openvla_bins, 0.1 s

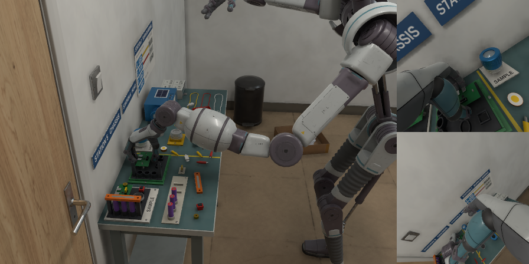R 74 -463 1582, -53 80 -30, -62 -12 78, 119, tips 21 -14 152, 30 130 154, 6 130 155. L -220 104 1688, 1 86 51, 99 5 -10, 54, tips 21 -19 153, 34 -94 155, 9 -94 155. Base. Camera 1807, -1 -85 -52

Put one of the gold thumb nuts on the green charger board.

128 128 128 128 128 128 255 128 128 128 128 128 128 128 128 128 128 128 128 128 128 128 126 128 127 128 128 128 128 128 129 128 128 128 128
